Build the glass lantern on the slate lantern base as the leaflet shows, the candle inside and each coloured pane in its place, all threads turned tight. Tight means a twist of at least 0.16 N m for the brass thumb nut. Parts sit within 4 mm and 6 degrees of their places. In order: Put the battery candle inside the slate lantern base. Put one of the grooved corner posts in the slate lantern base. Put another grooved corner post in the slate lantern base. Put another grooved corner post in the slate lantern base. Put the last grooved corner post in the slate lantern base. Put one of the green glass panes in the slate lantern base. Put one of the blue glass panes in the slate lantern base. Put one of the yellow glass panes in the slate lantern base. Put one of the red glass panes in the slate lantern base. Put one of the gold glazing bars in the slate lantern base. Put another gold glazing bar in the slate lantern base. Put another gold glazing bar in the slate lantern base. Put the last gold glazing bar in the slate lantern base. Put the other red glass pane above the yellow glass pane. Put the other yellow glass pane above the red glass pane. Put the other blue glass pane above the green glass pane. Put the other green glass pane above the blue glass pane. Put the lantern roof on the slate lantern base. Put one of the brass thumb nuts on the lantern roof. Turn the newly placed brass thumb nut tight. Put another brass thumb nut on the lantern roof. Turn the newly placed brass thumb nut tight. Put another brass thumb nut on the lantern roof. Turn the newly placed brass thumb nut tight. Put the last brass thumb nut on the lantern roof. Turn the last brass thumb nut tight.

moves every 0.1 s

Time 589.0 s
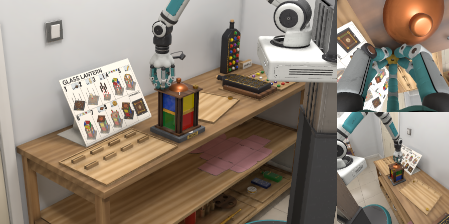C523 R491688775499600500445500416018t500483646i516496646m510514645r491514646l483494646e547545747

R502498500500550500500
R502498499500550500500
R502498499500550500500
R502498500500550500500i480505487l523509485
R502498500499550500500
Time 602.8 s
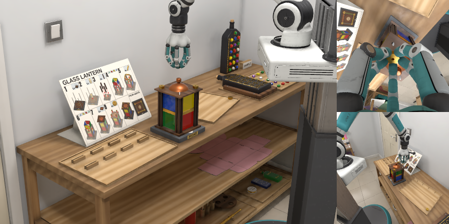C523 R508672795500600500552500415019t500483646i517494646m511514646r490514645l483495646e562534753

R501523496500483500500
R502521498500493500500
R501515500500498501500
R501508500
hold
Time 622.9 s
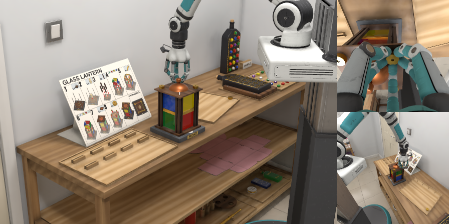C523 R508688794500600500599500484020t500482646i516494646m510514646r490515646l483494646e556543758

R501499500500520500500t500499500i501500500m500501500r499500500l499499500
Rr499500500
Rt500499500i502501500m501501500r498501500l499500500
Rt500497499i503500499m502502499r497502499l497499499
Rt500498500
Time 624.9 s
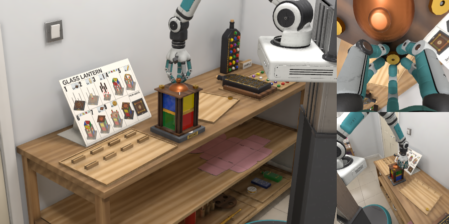C523 R508688794500600500445500583031t500476646i523493646m514519646r486519647l477492646e556543758

R501499500499447500500
R501499500500447501500
R501499499500447501500
R501499499500447500500
R501499500500447500500
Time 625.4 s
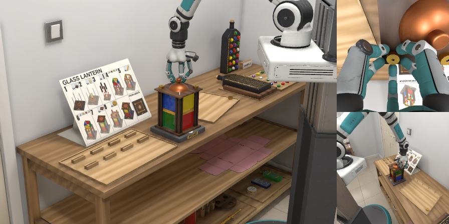C523 R508688794500600500400500509031t500476646i523493646m514519646r486519647l477492646e556543758

R501499500500447500500
R501499500500447500500
R501499499500447500500
R501499499500447501500
R501499499500447501500
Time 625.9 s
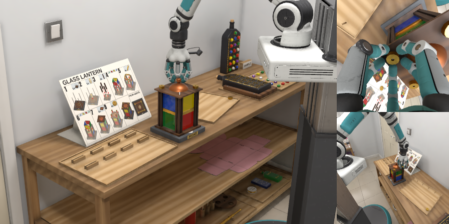C523 R508688794500600499446499416031t500476646i523493646m514519646r486519647l477492646e556543758

R501499500500447500500
R501499500500447500500
R501500500500447500500
R501499499500447501500t500503500i497501500m498497500r502497500l503501500
R501499499500447501500t500505500i496501500m497496500r503496500l504501500
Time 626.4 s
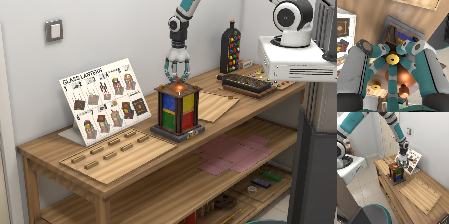C523 R508688794500600499542499409029t500478646i522493646m513518647r487518647l478493646e556543758

R501499500500458500500r503496500
R501499500500479500500t500505500i496501500m497496500r503496500l504502500
Rt500504500i496501500m498497500r502497500l504502500
Rt500501500i496501500m500499500r500499499l504502500
Rt500503497i496501497m496495496r504494496l505502497
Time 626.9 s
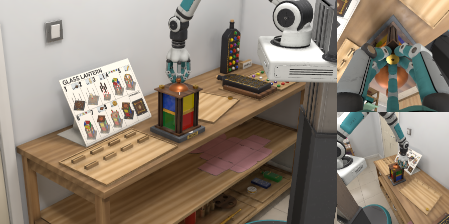C523 R508688794500600499565499424022t500482647i517494647m511515647r489515647l482494647e556543758

R501500499500512500500t500507495i491503494m492490493r508489493l510503493
R501500499500533500500t500511494i487504492m490487491r510486491l514505491
R501499500501548500500t500510495i488505493r509488492
R501498500501553500500m490489492
R501498500500554500500l513504493
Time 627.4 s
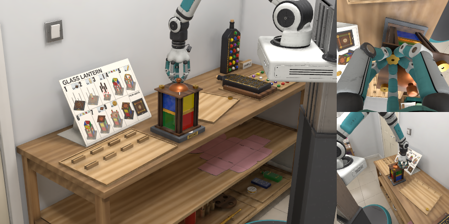C523 R508688794500600500499500400018t500483646i516495645m511514646r490514646l483494646e556543758

R501498500500554500500
R501498500500553500500
R501498500500553500500
R501498500500553500500
R501498500500553500500
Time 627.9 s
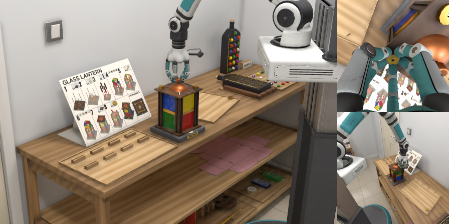C523 R508688794500600500421500438018t500483646i517495645m511514646r490514646l483494646e556543758

R501498500500553500500
R501498500500553500500
R501498500500553500500
R501498500500553500500i488504494m489490492r508488492l512505493
R501498500500553500500
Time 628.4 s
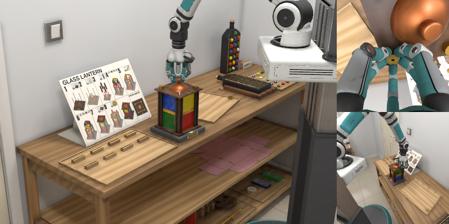C523 R508688794500600500409500541018t500483646i517495646m511514646r490514646l483494646e556543758

R501498500500554500500
R501498500500554500500
R501498500500553500500
R501498500500553500500
R501498500500553500500
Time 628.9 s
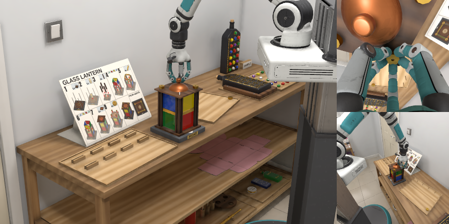C523 R508688794500600500486500599018t500483646i517494646m511514646r490514646l483494646e556543758

R501498500500553500500
R501498500500553500500
R501498500500553500500
R501498500500553500500
R501498500500554500500
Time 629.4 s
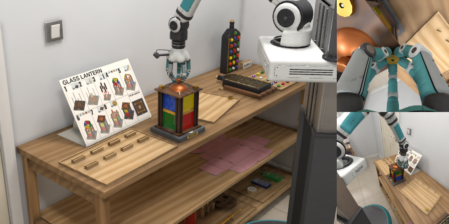C523 R508688794500600500575500566018t500483646i516495646m511514646r490514646l483494646e556543758

R501498500500554500500
R501498500500553500500
R501498500500553500500t500506497i492502496m492493495r506492495l508503496
R501498500500553500500t500501499i498501499m498498499r501498499l502501499
R501498500500548500500t500499500i501500500m501500500r500501500l499500500
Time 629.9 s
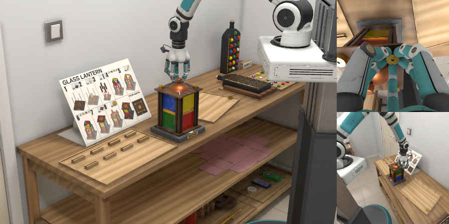C523 R508688794500600500598500482020t500482646i516494646m511514646r489514646l482494646e556543758

R501498499500529500500m501500500
Rt500499500i501500500m500501500r500500499
Rm500501499r499500499l499499499
Rt500496500i504499500m501503499r498502500l497499500
R501499500500500500500t500497500i503499500m502503499r497502500l497499500
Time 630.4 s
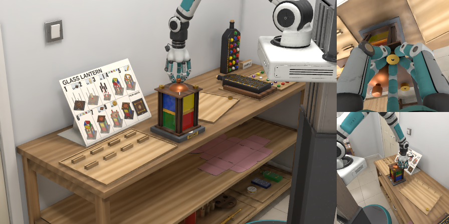C523 R508688794500600500591500458026t500479646i519494646m513517646r488517646l480493646e556543758

Rm501502500r498502500l498499500
R502500499500486500500t500499500i502499500m501502500r498502500l499500500
R502499499500465500500t500499500r499502500l499500500
R501499499500451500500i502499500
R500499500500447500500m500501501l499500501
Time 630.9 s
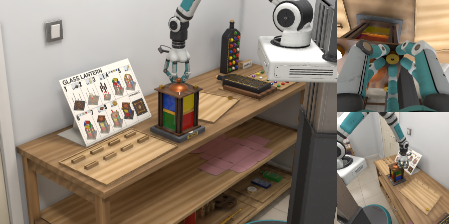C523 R508688794500600500599500510031t500477646i522493646m514519646r486519646l478493646e556543758

R501499500500447500500t500499501i501500501l499500501
R501499499500447501500
R501499499500447501500t500499500
R501499500500447500500
R501499500500447500500
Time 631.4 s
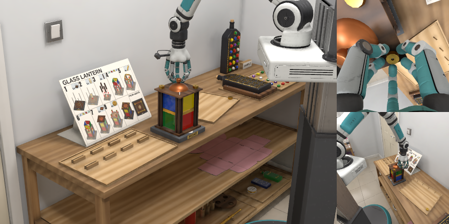C523 R508688794500600500554500584032t500476647i523493647m514520647r486519646l477493647e556543758

R501499500500447500500
R501499500500447500500
R501499499500447500500
R501499499500447500500
R501499500500447500500
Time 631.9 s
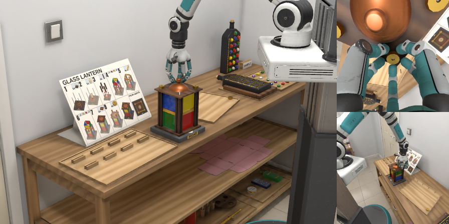C523 R508688794500600500450500587032t500476646i523493647m514520647r486519646l477493647e556543758

R501499500500447500500
R501499499499447500500
R501499499499447500500
R501499500500447500500
R501499500500447500500
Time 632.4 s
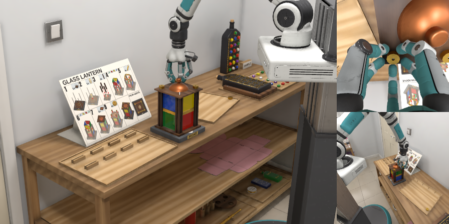C523 R508688794500600500400500505032t500476646i523493647m514520647r486519646l477493647e556543758

R501499499500447500500
R501500499500447501500
R501499500500447501500
R501499500500447500500
R501499500500447500500
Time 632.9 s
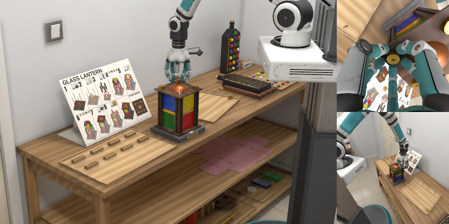C523 R508688794500600500441500419032t500476646i523493647m514520647r486519646l477493647e556543758

R501499499500447500500
R501499499500447500500
R501499499500446501500
R501499500500447501500t500502500i497501500m498497500r501498500l503501500
R501499500500447500500t500505500i495502500m497495500r503496500l505502500
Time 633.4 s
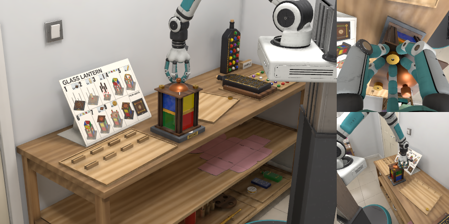C523 R508688794500600500527500404032t500476646i523493647m514519647r486519646l477493647e556543758

R501499500500453500500i495502500l505502500
R501499499500473500500t500505500i494502499m497495499r503496500l506502499
Rt500505500r503496500
Rt500502498i495501497m497496497r503497497l505502497
Rt500507495i487504492m492489492r508490492l513504492
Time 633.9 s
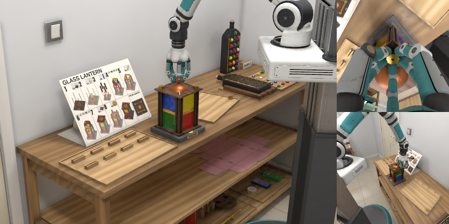C523 R508688794501600500565499424021t500482646i518494647m511514646r489515646l482494647e556543758

R501499500500506500500t500513492i479507487m487483487r512484487l521507487
R501499500500525500500t500515492i477508485m486482486r513483487l523507485
R501498500500542500500t500514492
R501498500501549500500
R501498500501550500500l522505486
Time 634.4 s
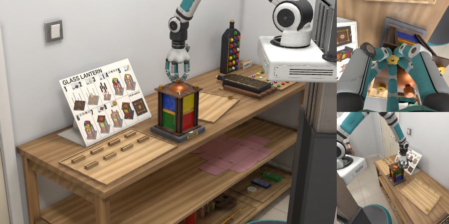C523 R508689794501600500509500400018t500483645i516495646m510513645r489514645l483496646e556543758

R501498500500550500500
R501498500500550500500
R501498500500550500500
R501498500500550500500
R501498500500550500500
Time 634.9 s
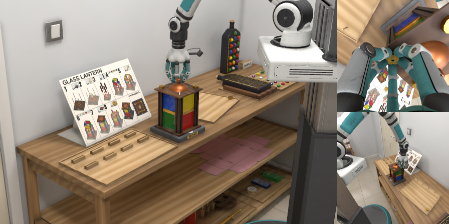C523 R508689794500600499425500434018t500483645i516495646m510513645r489514645l483496646e556543758

R501498500500550500500
R501498500501549500500
R501498500501549500500t500512493i479508486l523504486
R501498500500550500500
R501498500500550500500
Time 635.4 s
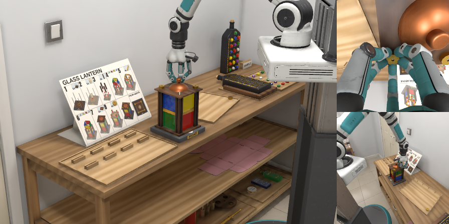C523 R508689794500600500402500521018t500483645i516495646m510513645r489514645l484495646e556543758

R501498500500550500500
R501498500500550500500
R501498500500550500500
R501498500500550500500
R501498500500550500500
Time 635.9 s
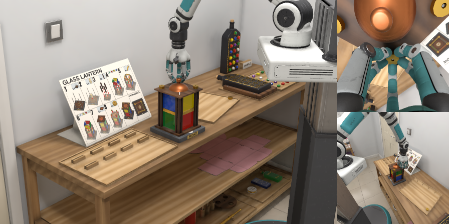C523 R508689794500600500450500587018t500483645i516495646m510513645r489513645l484495646e556543758

R502498500500550500500
R502498500500550500500
R501498500500544500500t500513492r513485488
R501497500500525500500
hold
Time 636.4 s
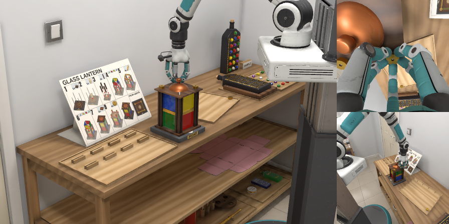C523 R508689794500600499526501597017t500483645i516494646m511512645r490514645l483496646e556543758

Rm485484486l523503485
hold
hold
Ri478509485m484485487r511484489l524502485
R501496500
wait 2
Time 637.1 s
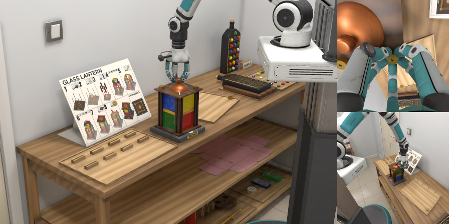C523 R508689794500600499525500597017t500483645i517495646m510513645r490513645l484495646e556543758

R501496500500521500500
R501496500500542500500
R501496500501550500500
R501496499501547500500
R500496499500530500500m483486487r510485489l524500485
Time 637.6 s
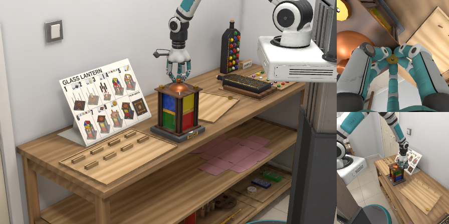C523 R508688794500600500579500561017t500483645i516494646m512511645r492514645l483497646e556543758

hold
R501496500500503500500m481488486r507483489l525497485
hold
Ri479510485m480488486r506482489l525497485
R501496500500503500500
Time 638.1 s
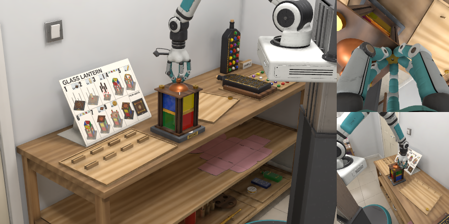C523 R508688794500600500585500553018t500483645i516494646m512511645r492514645l483496646e556543758

R501496500500520500500
R501496500500535500500i479511486m479489487l526497485
R501496500500526500500
R501496499500510500500i481511486r506480488l520508486
Rm479489486l520510486
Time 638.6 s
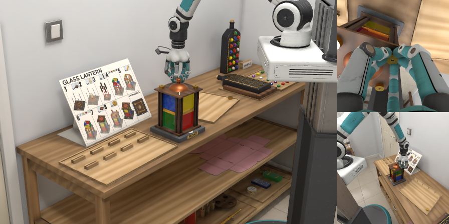C523 R508688794500600499598500522018t500483645i514494645m512511646r492516646l486489645e556543758

R502497499t501513492i482510487r505479487l520511486
Rt500510495i486508491m487488490r505483491l516508490
R502496499t500503498i495503497m494497497r502494497l506502497
R502495499t500499500i501500500m500501500r501500500l500499500
Rm500501500r499500500
R502496499t500499500i501500500r499500500l500500499
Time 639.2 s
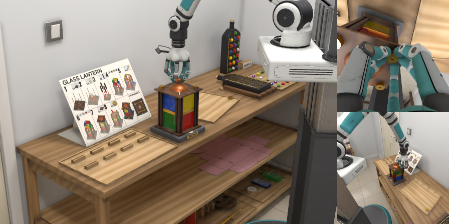C523 R508687794500600499598500521022t500481645i516494646m513513646r491517646l484489646e556542758

R501496499m500501499r499500499l500500499
R501497499t500497499i502499499m501503499r498502499l498499499
R501498499t500498500l497499500
Rt500497501i505499501m502505501r497502501l495501501
Ri505499501m501504501r497502501l495503501
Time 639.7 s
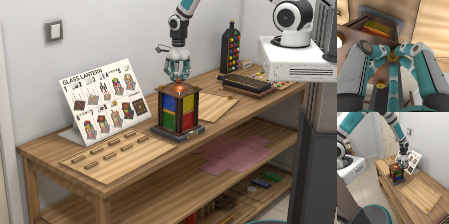C523 R508687794500600499598500521028t500478646i519493646m514516646r488519646l481489646e556542758

Rt500498501i504499501m500504501r497501501l496503501
R501499500l497502501
hold
R501500500l499501500
R501501500t500499500
Ri501500500
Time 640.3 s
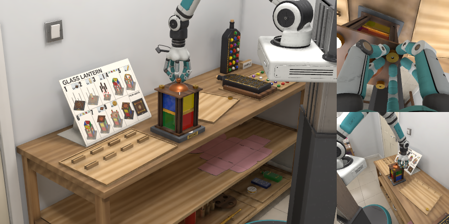C523 R508687794500600499598500521031t500477646i522492646m514519646r486519646l478492646e556542758

hold
hold
R501490499
R501481499
R502480501
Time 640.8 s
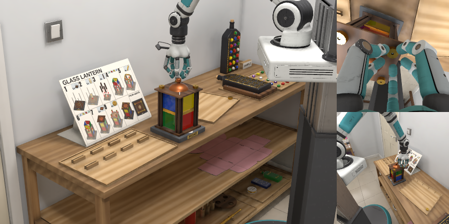C523 R508682794500600500598500521032t500476646i523492646m514519646r486519646l477492646e558540757

R505485503t500499500m501501500r499501500l499500500
R511496510500499500500
R517505518
R525514526500498500500
R531518532500497500500
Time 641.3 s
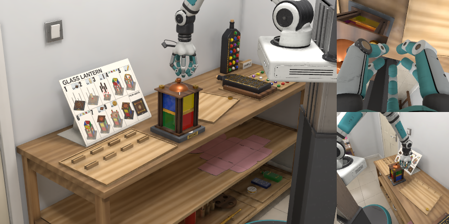C523 R517684803500600499597500524034t500475646i523492646m515520646r485520646l477492646e561539761

R535522535500496500500
R535522537501496500500
R536523537501497500500
R535523537501497500500
R535524536501497500500
